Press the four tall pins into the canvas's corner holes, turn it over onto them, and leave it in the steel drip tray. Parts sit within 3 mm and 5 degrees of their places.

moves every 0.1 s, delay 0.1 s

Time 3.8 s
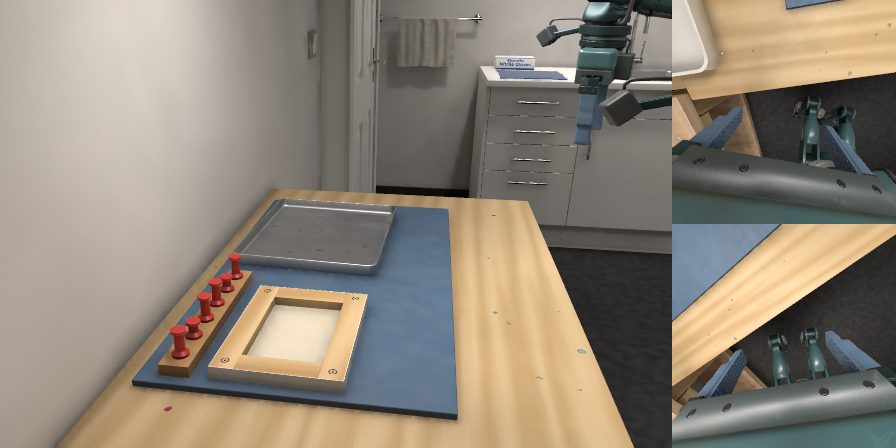C522 R596551474500600501550500586110e668512487 L579560371500600500550500587110e632518319

hold
B504501496
B515503485
B530505471
B544506457
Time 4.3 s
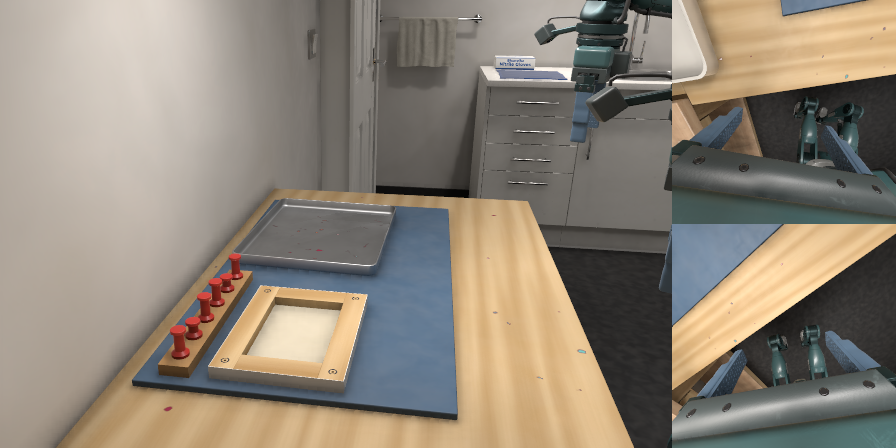C522 R594550480499600501554499584110e666512490 L572559378500600501554500584110e623518323

B554507447
B560507441
B561508441
B558507444
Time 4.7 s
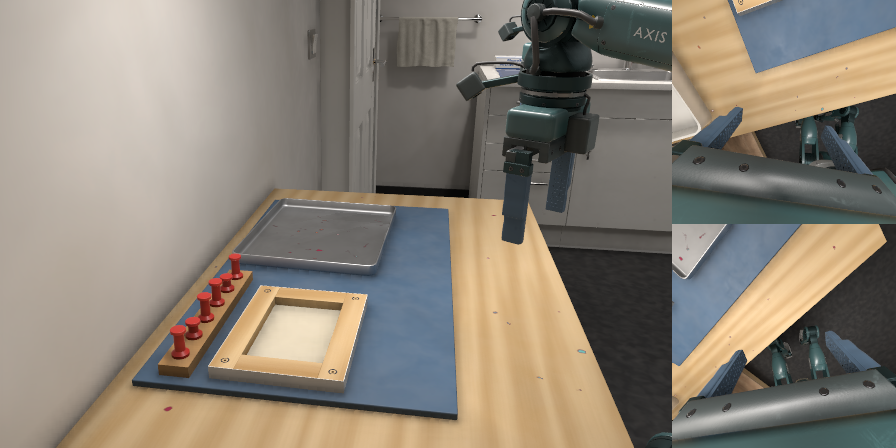C522 R584551507500600501567499575110e657512505 L546560409500600500567500575110e587518347

B551507450
B540505460
B526504474
B511502489
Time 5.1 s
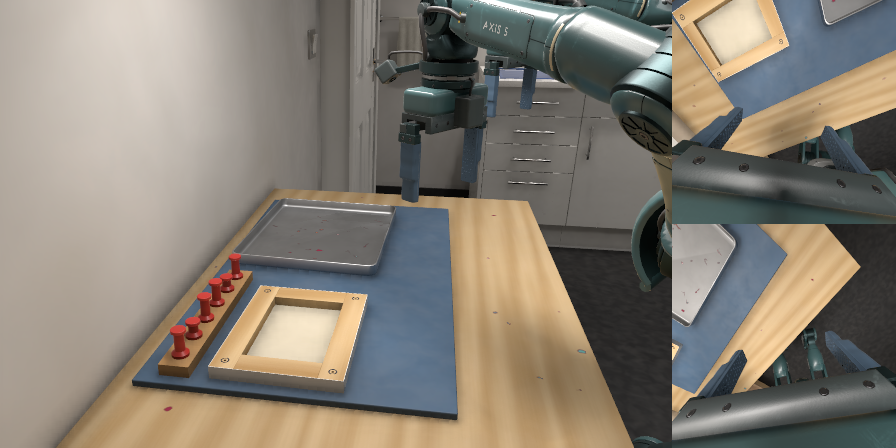C522 R579551527500600501575500566110e652512516 L530560435500600500575500566110e564518368

hold
hold
hold
hold
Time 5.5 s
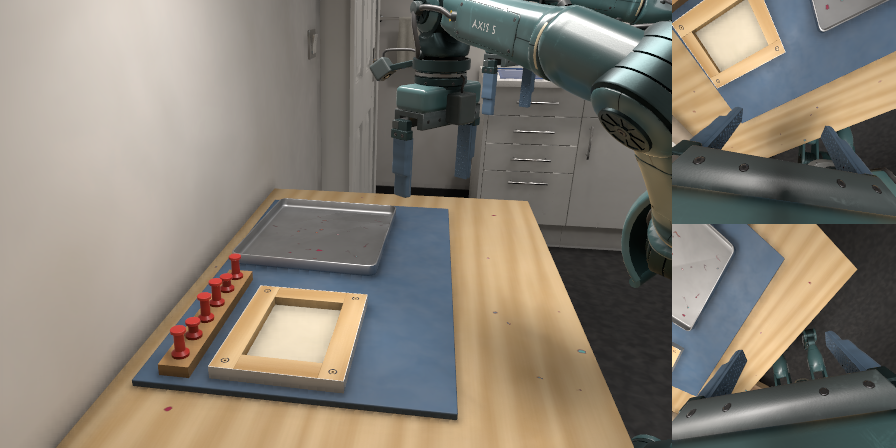C522 R579550527500600501575500566110e652512516 L530559435500600500575500566110e563518368

hold
hold
L493501503501498501460
L485503507501496502460
L472506513502493504460
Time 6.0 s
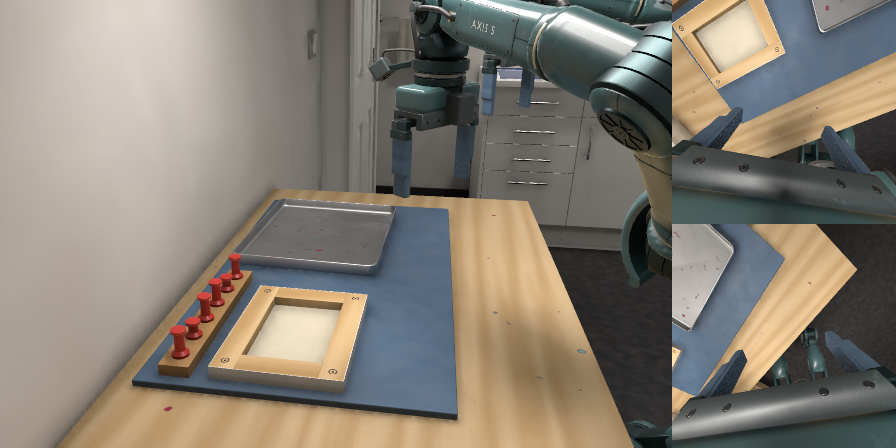C522 R579550527500600501575499566110e652512516 L528560436499600501574500567104e562517370

L461508517503490506460
L454510520504488507460
L451510521505487508460e483501523
L450510522505486508462e481505523
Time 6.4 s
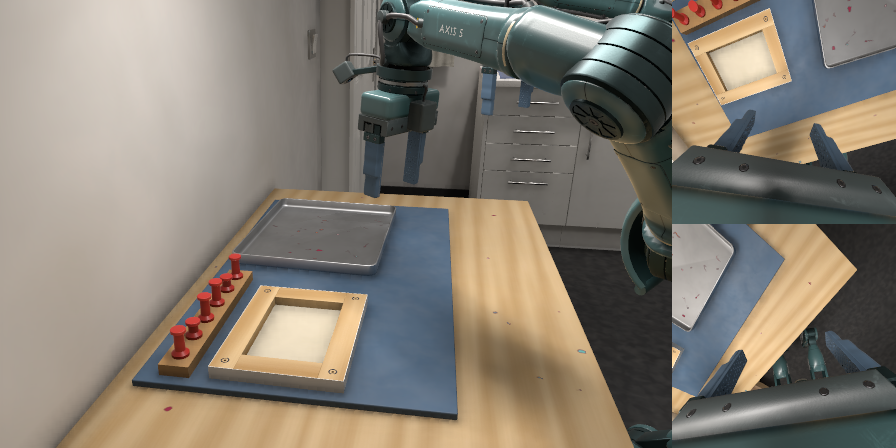C522 R579551527500600501575499566110e652512516 L512563443491599504563503577068e557516379

L450510522505486508500e482505526
L450511522504487508500
L450510522504487509500e483507529
L450509522505487509500e481511529
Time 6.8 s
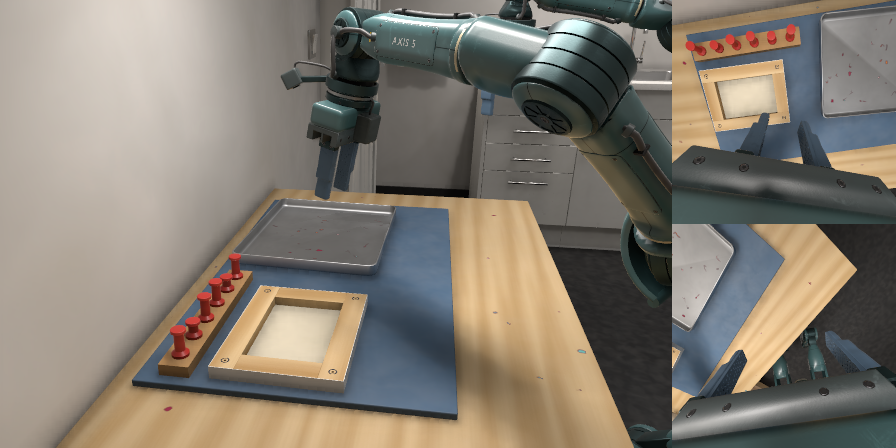C522 R579551527500600501575499566110e652512516 L494567451481598507549504587036e551518388

L450510521505486508500e480515530
L450510521505486508500e481517533
L451511521505487508500e482520535
L455514519504488508500e484522534
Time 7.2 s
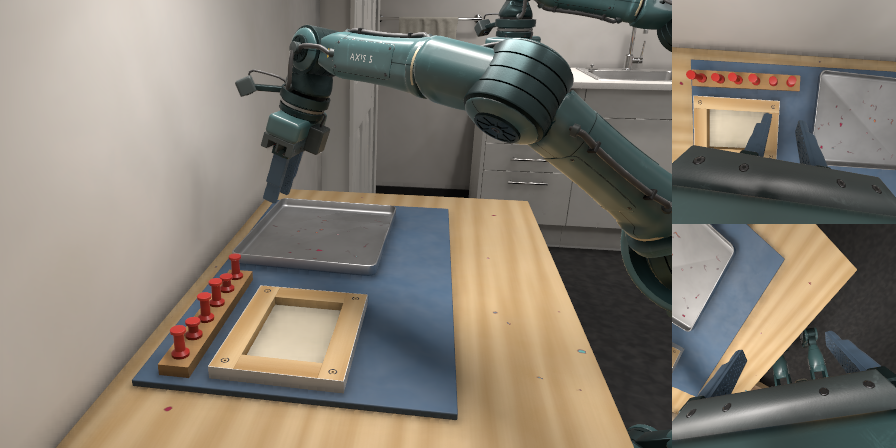C522 R579551527500600501575499566110e652512516 L471572460467594508528502596034e541526405

L461518516504489507500
L475517511
L489514505501497502500
L498508502
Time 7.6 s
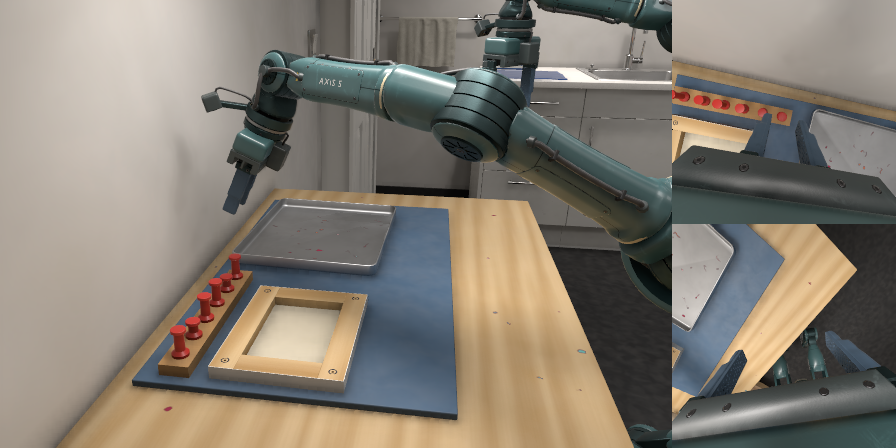C522 R579551527500600501575499566110e652512516 L457579466459591507517500599034e538532414

L500505500
L500502500
hold
hold
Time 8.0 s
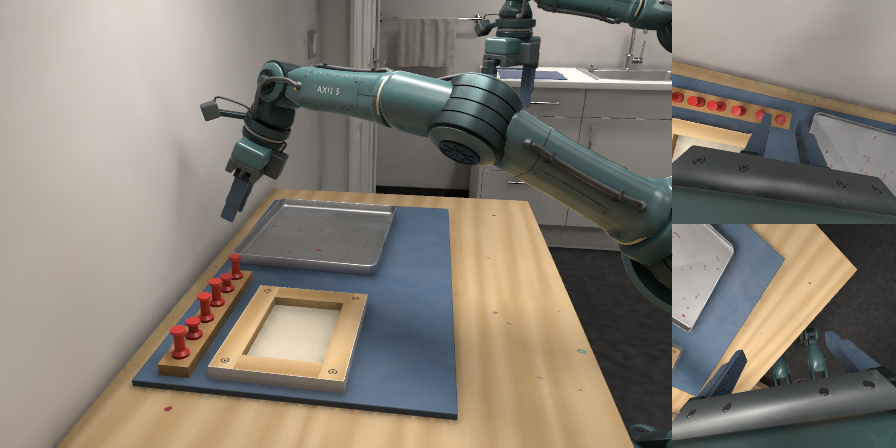C522 R579551527500600501575499566110e652512516 L457581466459591507516500599034e537532413

L499508501
L497518501
L495534501
L495543501
L497543501
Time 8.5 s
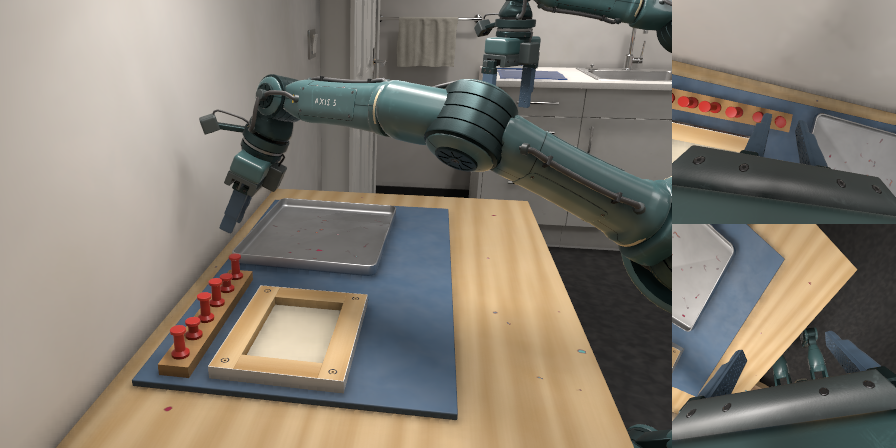C522 R579551527500600501575499566110e652512516 L456590466459591506516500599034e535537414

L498536501
L499527500
L500520500
L500511500
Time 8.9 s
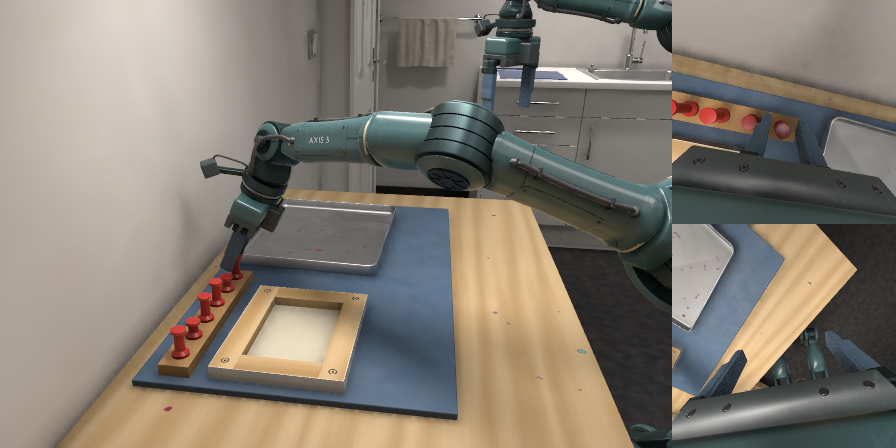C522 R579551527500600501575499566110e652512516 L455605467459591507516500599034e533541414

hold
hold
L500500500
L500500500500500500466
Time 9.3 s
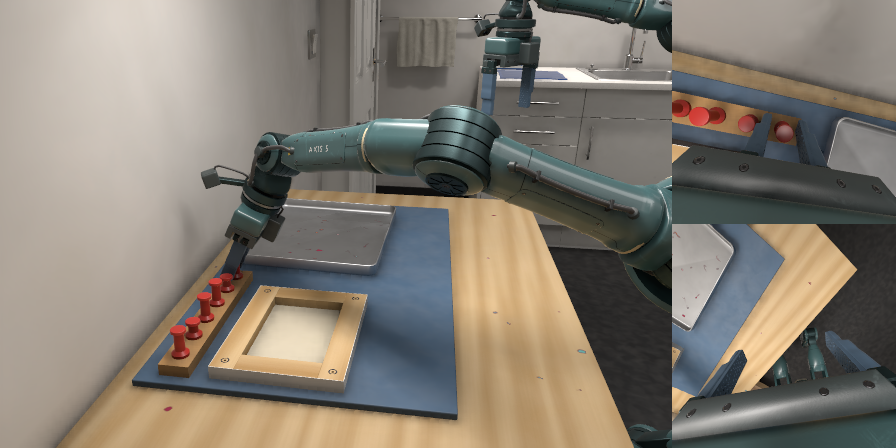C522 R579551527500600501575499566110e652512516 L455606467459591507516500599034e533541414

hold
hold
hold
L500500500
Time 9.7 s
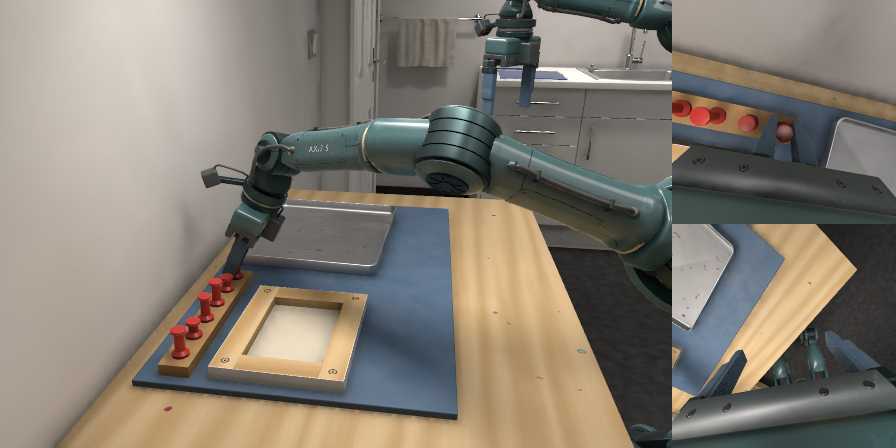C522 R579550527500600501575499566110e652512516 L455606467458591507516500599018e533541414

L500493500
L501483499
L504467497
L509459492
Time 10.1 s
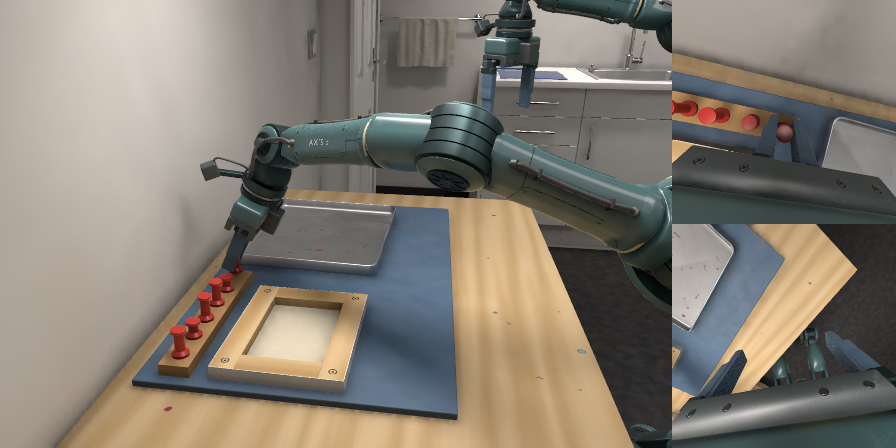C522 R579551527500600501575499566110e652512516 L456599466459591507516500599019e534539413

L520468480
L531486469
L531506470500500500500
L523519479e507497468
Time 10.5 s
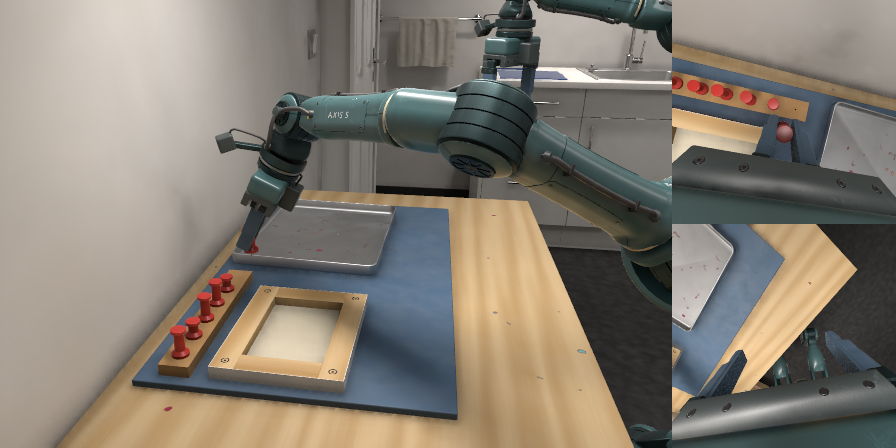C522 R579550527500600501575499566110e652512516 L467592456458591507516500599018e539532396

L512522489
L504517496
L500511499
L500506500
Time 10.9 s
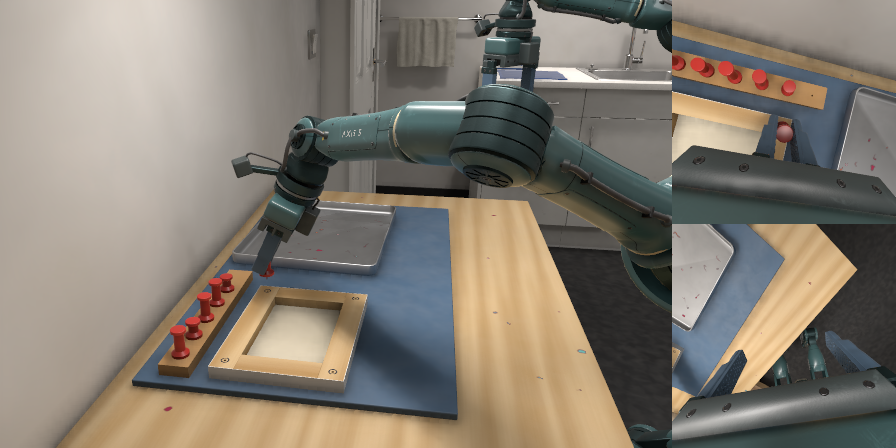C522 R579551527500600501575499566110e652512516 L470599453459591507516500599018e539533393

hold
L500501500
hold
hold
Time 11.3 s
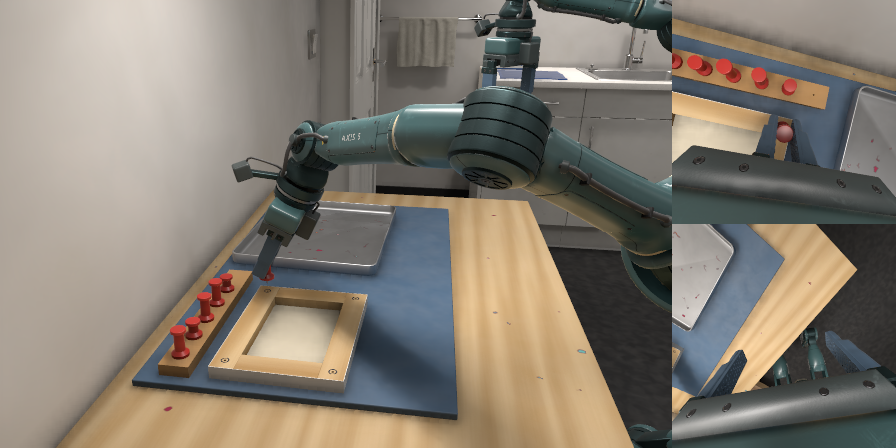C522 R579551527500600501575499566110e652512516 L470600453459591507516500599018e539533392

hold
L500502501
L500504501
L500506501
L500506500
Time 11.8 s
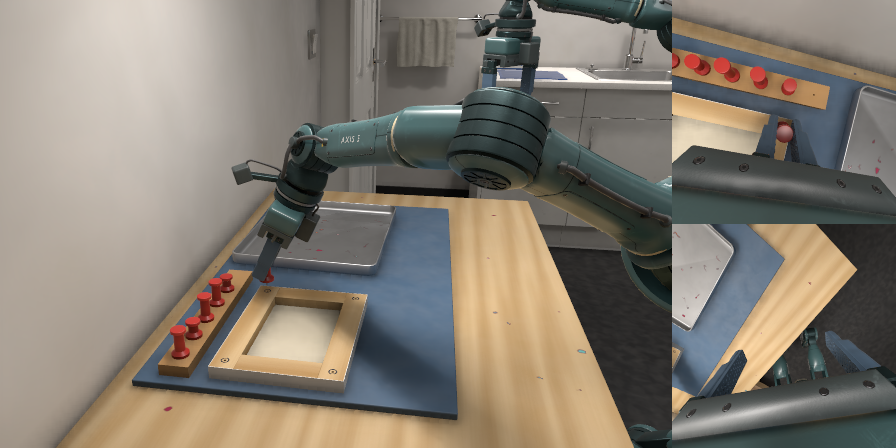C522 R579551527500600501575499566110e652512516 L470601454459591507516500599018e538533393

L500506500
L500505500
L500506500
L500506500
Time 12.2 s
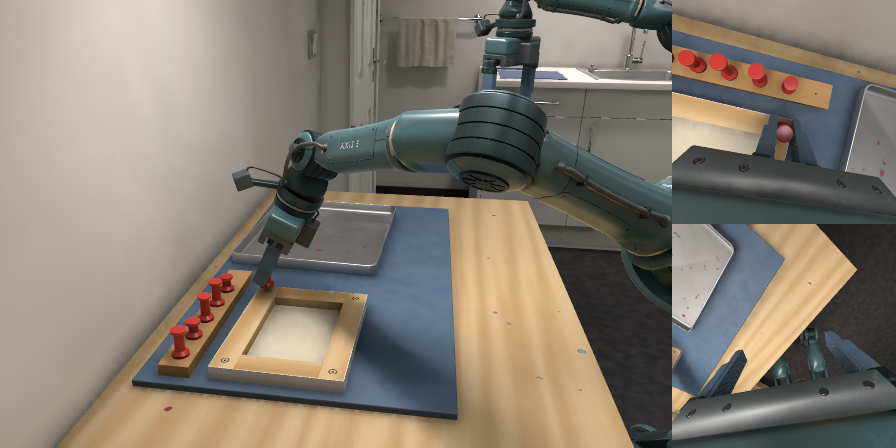C522 R579550527500600501575499566110e652512516 L470603454459591507516500599018e538534393

hold
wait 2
L500508499
L500512499
L499516500
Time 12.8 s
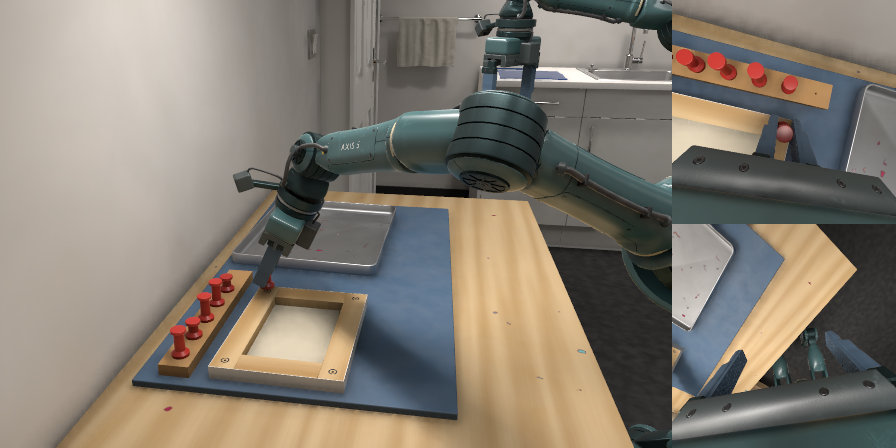C522 R579550527500600501575500566110e652512516 L470604454458590507516500599018e538534393

L499517500
L499519500
L499520500500500499500
hold
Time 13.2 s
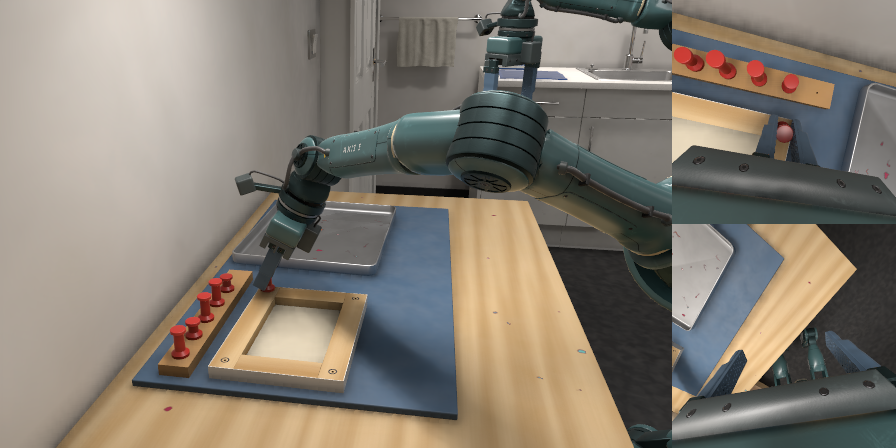C522 R580550527500600501575500566110e652512516 L470605454457590507516500599018e538534394

hold
L500511499
L500506499
L500501500
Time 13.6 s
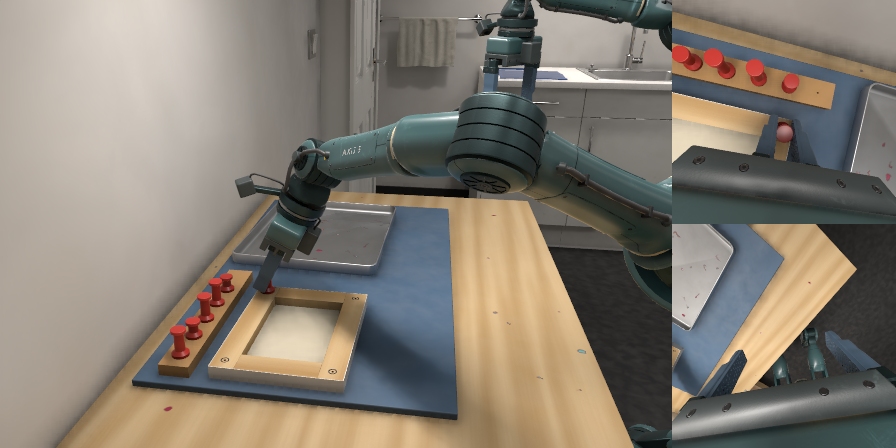C522 R580550527500600501575500566110e652512517 L470606454457590507516500599018e538534393

L500497500
hold
L500497500
hold
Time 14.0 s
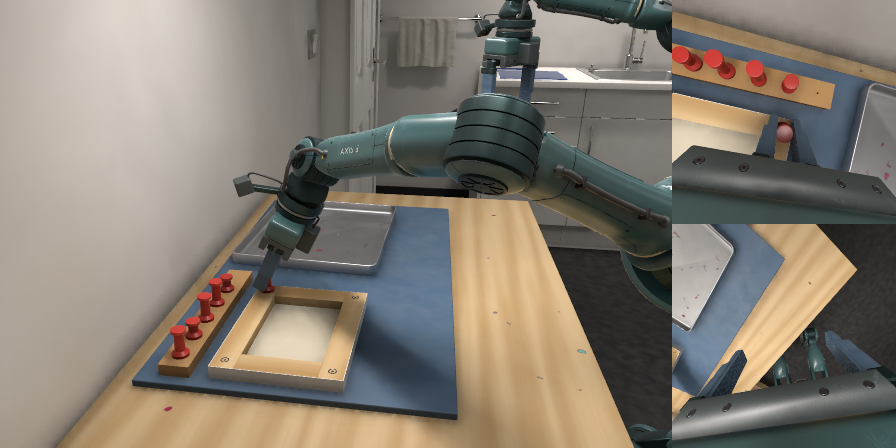C522 R579551527500600501575499566110e652512516 L470605454458591507516500599018e538534393

hold
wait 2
L500499500499500500516
hold
hold
